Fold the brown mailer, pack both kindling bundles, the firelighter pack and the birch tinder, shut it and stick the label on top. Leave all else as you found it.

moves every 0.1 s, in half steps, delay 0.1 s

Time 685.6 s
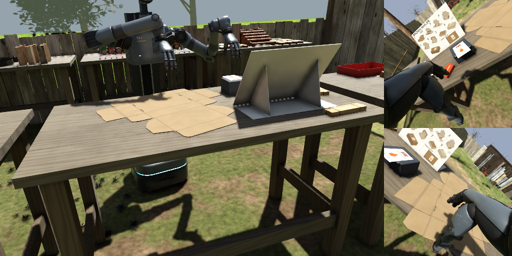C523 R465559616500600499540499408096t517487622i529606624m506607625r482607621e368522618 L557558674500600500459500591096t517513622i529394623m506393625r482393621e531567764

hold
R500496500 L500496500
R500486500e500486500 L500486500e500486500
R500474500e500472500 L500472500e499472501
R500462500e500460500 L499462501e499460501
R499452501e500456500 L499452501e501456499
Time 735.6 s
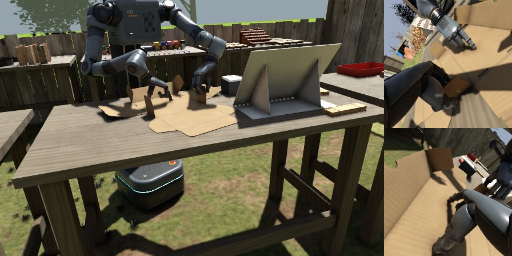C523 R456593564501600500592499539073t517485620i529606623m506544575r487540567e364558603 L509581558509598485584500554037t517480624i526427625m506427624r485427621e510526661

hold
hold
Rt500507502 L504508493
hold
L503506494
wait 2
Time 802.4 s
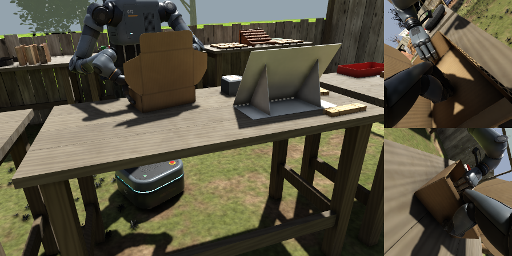C523 R429588550526591468586493551012t516536620i525564623m506564623r486566621e342555618 L469593575506599487587501550000t515458623i524450623m506450624r487448620e503545677

Rm500494499r500496500
Rt503515495i499487496m500494498r500496500 Lt502495499i500501500m500501499r500499501
Rt503516495r500497500 Lt502498500i500499501m500500499
Rm500494498r500497500 Lm500501500
Rt503517494r500496499 Lt502493497i500501499m500502499r500501500
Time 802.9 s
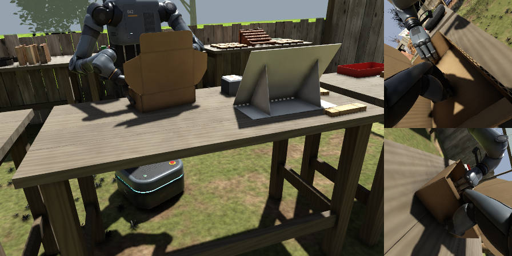C523 R429588550526591467586494551007t516537621i525561623m506561623r486561621e342555619 L469593575507599487587501550000t515459623i524450624m506449624r487447621e503545677

R503502497i499488496r500495498 Lt503488495i500504498m500504498r500502499
Lt503487495i500505498
R503502497500500500500 Lt503488496
Lm500503499
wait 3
L507520504t503489496i500504499
Rt503515495i499489497r500497499 Lt502490496i500503499
Rt501507498i500495499m500498499r500498499 Lt501498499i500498501m500500499r500499501
Rt500499500i500500499m500501500r500501500 Lt501499499m500500499
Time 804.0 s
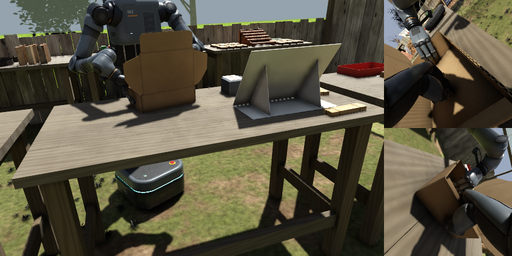C523 R429588550526591467586494551007t516537621i525560624m506561623r486560621e342555619 L469593575506599487587501550000t515459623i524451624m506450624r487449620e503545677

Ri500501500 Lt501499499i500497501m500499500
Rt500499500i500501500m500502500r500502500 Lm500501500
Rt500499500i500501500m500502500r500502500 Lr500501500
R500502497t500497500i500503500m500503500r500504500
Rt501492501i500505500m500505500r499507500
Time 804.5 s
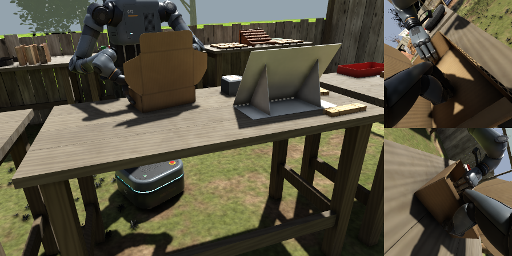C523 R429588550526591467586494551014t516534622i525564624m506564624r486563621e342555619 L469593575506599487587501550000t515460622i524450624m506449624r487448621e503545677

Rt501492502i501505500m500505501
Ri500504500m500505501r500503500
Ri500503500m500502501
R503504497t500499500m500499500
R503506497t500502500i500502500r500498500
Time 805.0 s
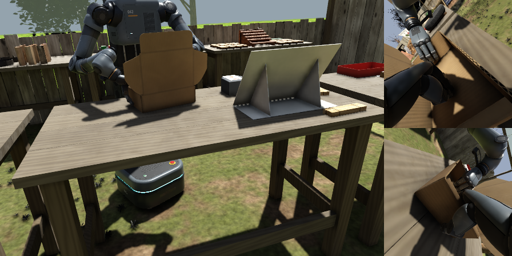C523 R429588550526591467586494551030t516525624i526572625m506571625r485569621e342555619 L469593575506599487587501550000t515460622i524450624m506450624r487449621e503545677

R503506497t500505500i500501500m500499500r501494500
hold
Rt500504500r500500499
Rt500504500r500501499
Rt500504500
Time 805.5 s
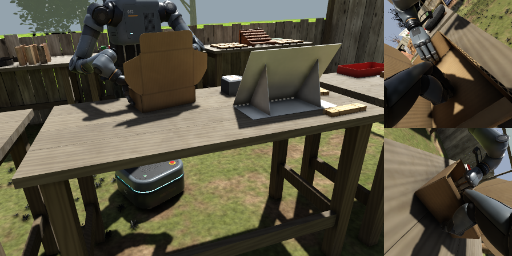C523 R429589550526591467586494551025t516531624i526573625m506570625r486567621e342555619 L469593575506599487587501550000t515460622i524450624m506450624r487449621e503545677

Rt500504500
Rt500504500
Rt500502500
Rt501506498i500496500m500497499
Rt502516494i499490498m500493498r500498499
Rt503525489i499485496m500491497r500496499
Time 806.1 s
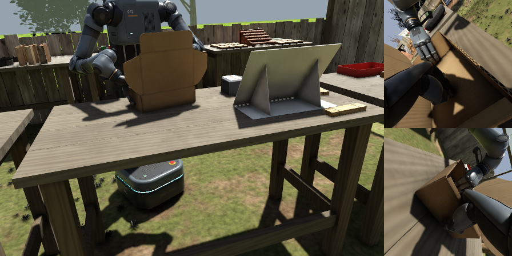C523 R429589550526591467586494551019t517536623i526572625m506570625r486568621e342555619 L469593575506599487587501550000t515460622i524450623m506450624r487449621e503545677

Ri499488497m500492497 Lt501498499
Rt504522491m500493498
Rm500493498r500498500
Ri499492498 Li500496501
Rr500497499
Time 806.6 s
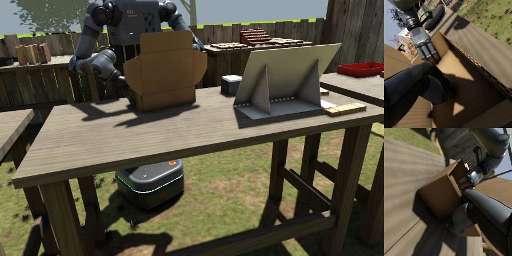C523 R428589550526591467586494551008t516541622i525566624m506565624r486565620e342555619 L469593575506599487587501550000t515461622i524451623m506450624r487449621e503545677

Ri499491497
R507498502t503517493i500493498m500494498 Lt501494498i500498501m500501499
R507506502497500497500t503513495i500495499m500496499r500498500 Lt502489497i500501500m500503499r500501499
R506512503493500496500t503510496i500497499r500499500 Lt503487497i500502500
R504518504492500494500t502508497i500499500m500497499 Li500503500
R504526502492500494500t502507498m500498499 Lt503488496i500503499
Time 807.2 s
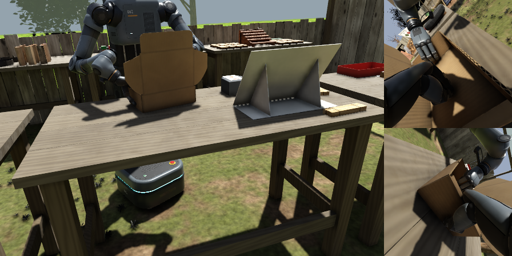C523 R429589550527590465586494551008t516540622i525565624m506565624r486565620e341555620 L469593575507599487587501550000t515459622i524451623m506450624r487450620e503545677

R504532502490500495500t502507498i500501500
R501536501490500495500i500499500m500499500 Lm500503498
Rt502508498i500501500
Rt502507498 Lt503488496i500505498
Lt502493498i500502500m500502499r500499500
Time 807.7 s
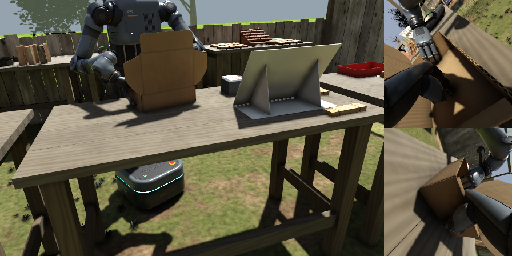C523 R429590550529587459587495550011t516538623i525565624m506564624r486564620e341555623 L469593575507599487587501550000t515458622i524450623m506449624r487450620e503545677

R500532500496496496500 Lt502499500i500499501m500501500r500499501
Rm500500499 Li500498501r500499501
Rr500501500 Lm500501500
R500530500t501505499m500501500 Lt501497499
R501520499t500501500m500500501r500500501 Lt502492497i500501499m500502498r500501500
R501512499t500499500i500501500r500501500 Lt503487495i500504498m500503498r500502499
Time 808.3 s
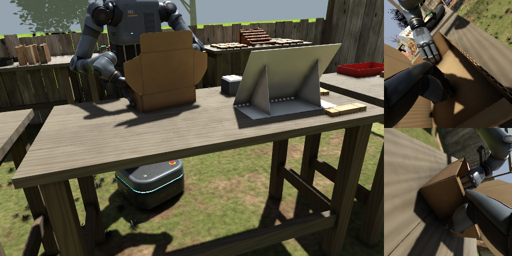C523 R429590550528587460586495550012t515537623i525566624m506565623r486565620e341555623 L469593575507599487587501550000t515460623i524450624m506449625r487449621e503545677

R501508499t500499500i500502500m500501500
R501506499t500498500i500503500m500502500r500502500
R501504499t500498500i500503500m500503500r500503500
R500502497499498499500t500497499i500503500m500504499r500503500 Li500504499
R500498497510498505500i500502500m500503499r500501500
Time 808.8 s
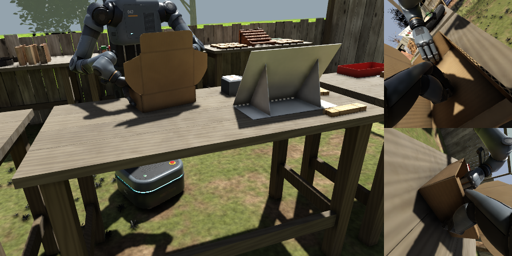C523 R429590550530586460586494551018t515534623i526569624m506568624r486567620e341555623 L469593575506599487587501550000t515458622i524451623m506449624r487450620e503545677

R502492496517500509500t500498500i500501500
R503494494511500506500
R502498496m500499500
hold
Rt502501501i500503501m500499501r500501500 Lt503492498i500502499m500502499r500499500
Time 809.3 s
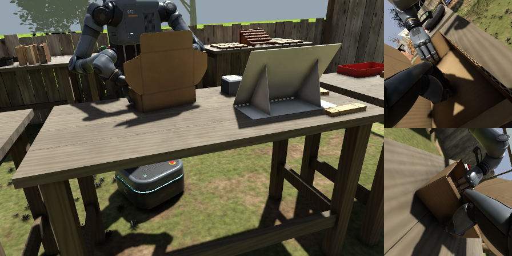C523 R429589550526591468586494551024t515531623i526572624m506571624r485568621e342554618 L469593575506599487587501550000t515458622i524451623m506449624r487450620e503545677

Rt502503501m500501501 Lt502498500i500498501m500501500r500499501
hold
Rt500505500m500501500 Lt502495498i500499500
Rt500505500 Lt503490496i500502499m500503498r500501499
Rt500505500 Lt503487496i500504499
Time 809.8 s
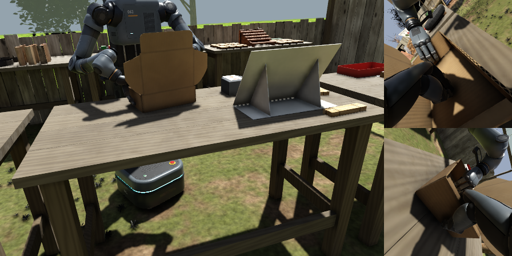C523 R429589550526591467586494551022t517535624i526575625m506573625r485570621e341554618 L469593575507599487587501550000t515459623i524451623m506449625r487449621e503545677

Rt501505498i500496499m500498499 Lm500503498
Rt502514494i499490498m500495499r500498500
Rt503523489i499486497m500492498r500496499
Rt503524489i499487497m500493498
Rt503522490m500495499
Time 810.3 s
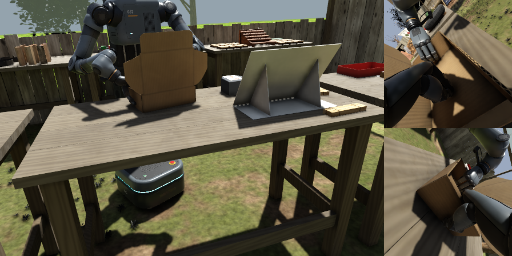C523 R428589550526591467586494551008t517542622i525566623m506567623r486567620e341554618 L469593575507599487587501550000t514459623i524452623m506449624r487450620e503545677

Rr500498500
hold
Rt504520491i500494499m500497499
Rr500498500
R508498503t503518493i500495499
R508506503497500497500t503513495i500498500m500499500r500499500
R507514504493500496500t502511496i500499500
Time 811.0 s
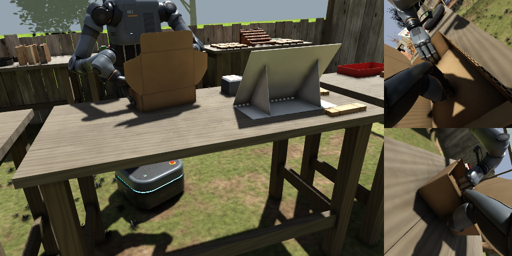C523 R428589549526591467586494550005t516543622i525564623m506565623r486565620e341554618 L469593575507599487587500550000t514459623i524452623m506449624r487450620e503545677

R507520504492498494500t502509497i500501500m500501500
R507528504492498494500t502507498
R506534503490498495500t502508497
R504538502490498495500t502509497e503508530
R501536501t502509497m500501501 Li500504498
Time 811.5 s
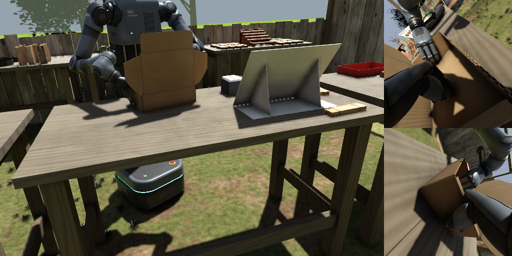C523 R429590550529587460586495550010t516539623i525566623m506566623r486565620e341554622 L469593575507599487587501550000t514458623i524451624m506449624r487450620e503545677

Ri500501500 Lt504488496
R501536499496496496500t502509497
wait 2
R501534499 Lt503489496
Lt502498499i500499501m500501500r500498501
Li500498501
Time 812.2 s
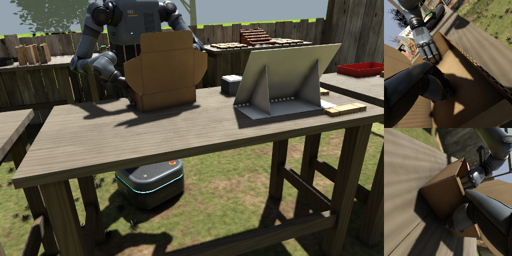C523 R429590550529587460586495550012t515539623i525566623m506567624r486565620e341555623 L469593575507599487587501550000t515458623i524451623m506449624r487450620e503545677

Lt502498499
hold
Li500497501
hold
Lt501497499
hold
Lt501498499
Li500497501
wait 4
Li500496501
hold
hold
hold
Lt502494498i500499501m500502499r500501500
Lt502489496i500502499m500503498
Lt503488496i500503499r500502499
Lt503488496i500503499
Rt503509498 Li500504499
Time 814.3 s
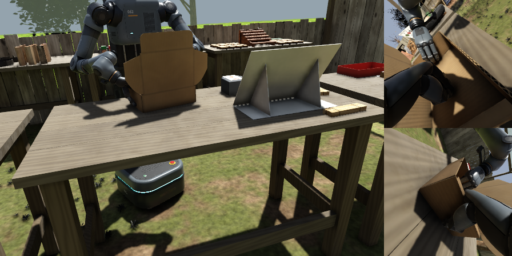C523 R429590550529587460586495550012t515539623i525566623m506567624r486565620e341555623 L469593575507599487587501550000t515459622i524451623m506449624r487450620e503545677

R501524499t502504499i500501501r500501500
R501514499t502495500m500501500r500502501
R501508499t502488500i500501501r500503501 Lt504488497i500504499
R500504497496498496500t501488500 Lt503491498i500502500r500499500
R497498494506498503500t500491500r500502500 Lt502498500i500497501m500501500r500499501
R495494491517498509500t500496500 Lt503494498i500499500m500502499
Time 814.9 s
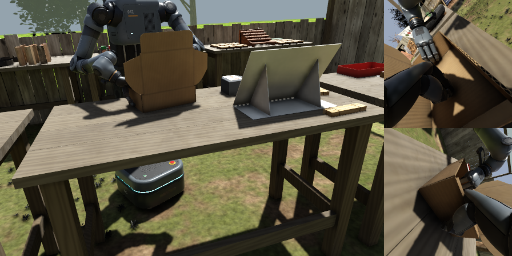C523 R429590550530587460586494551023t517529623i525568625m506568624r486567621e341555623 L469593575506599487587501550000t514459623i524452623m506449624r487450620e503545678

R496494490514500506500t500499500 Lt503488496i500503499m500503499
Rm500500501 Li500504499m500504498r500501499
R500500497 Lt504487496
Rt500502500r500497500
Rt500505500r500495500
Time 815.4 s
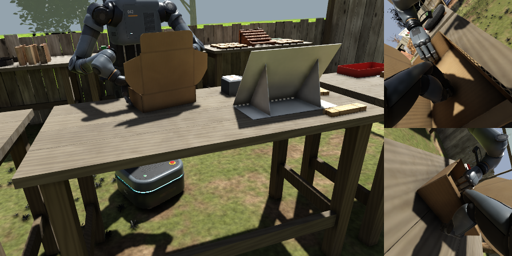C523 R428589550526591468586494551027t517525623i526569625m506569625r485569621e342554618 L469593575507599487587501550000t514459623i524452623m506449625r487450620e503545678

Rm500500499r500498500
Rt500504500r500500499 Li500504498
Rt500504500
Rt500504500
Rt500504500
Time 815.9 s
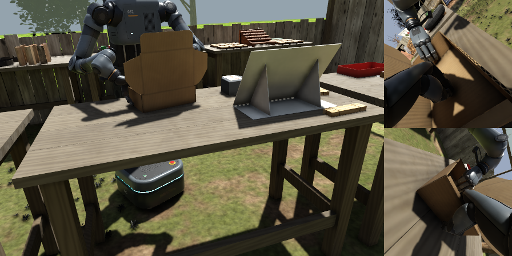C523 R428589550526591467586494551021t517531623i525569625m506569624r486568621e341554618 L469593575507599487587501550000t514458623i524452623m506449625r487451620e503545677

Rt500504500r500501500
Rt500503500
Rt500503500
Rt500503500
Rt500503500
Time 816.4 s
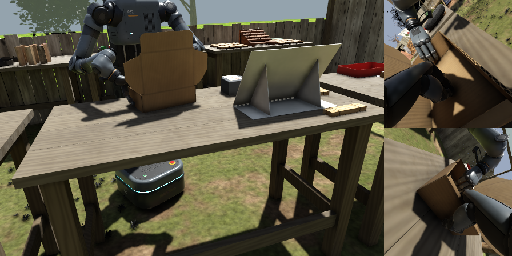C523 R428589550526591467586494551016t517537624i525569625m506569624r485569621e341554618 L469593575507599487587501550000t514458623i524452623m506449625r487451620e503545677

Rt500503500
Rt500503500
Rt500503500
Rt500504498i500496499m500499500
Rt501513495i499491498m500496499r500498500
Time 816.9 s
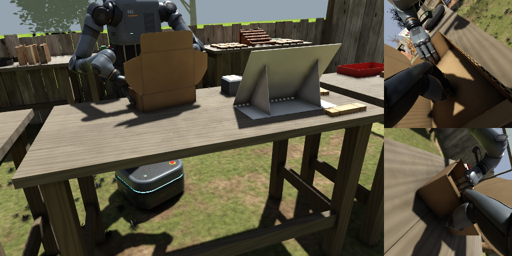C523 R428589550526591467586493550012t517541624i525569625m506569624r485569621e341554619 L469593575507599487587501550000t514458623i524452623m506449625r487451620e503545677

Rt503521490i499485496m500493498r500497499
Rt503521489r500497499
Rt503521490i499487496m500494498r500497499
Rt503520490r500498500
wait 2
R501508499496500498500t503518492i499489497m500496499r500498500
R500516500493500496500t503514494i499491497m500497499
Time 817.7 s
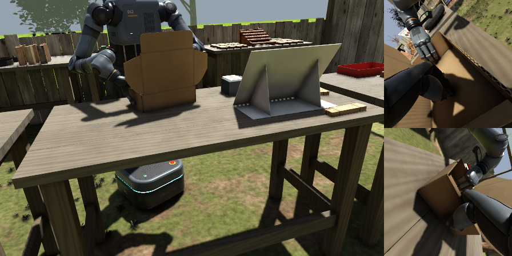C523 R428589549526591468586493550004t517545622i525564624m506566624r486566620e341554619 L469593575507599487587500550000t514458623i524452623m506449625r487451620e503545677

R501522501490500495500t503512495i499492498m500498499
R500530500492500497500t503510496i500493498
R500536500492498497500t502510496i500494499
R500542500492498497500t502509497i500495499m500499500
R500542500492500497500t502509497
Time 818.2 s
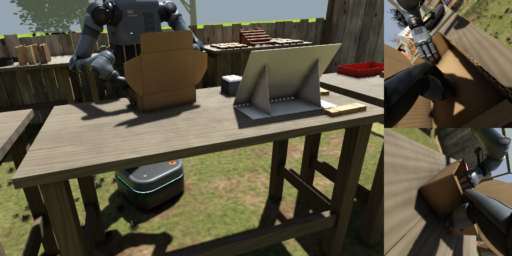C523 R428590550530587461586493551005t517544622i525564624m506566623r486566621e341554622 L469593575507599487587501550000t514458623i524451623m506449625r487451620e503545677

R499540499494500500500t502509497
Rt502509497i500496499
hold
Rt502508497
hold
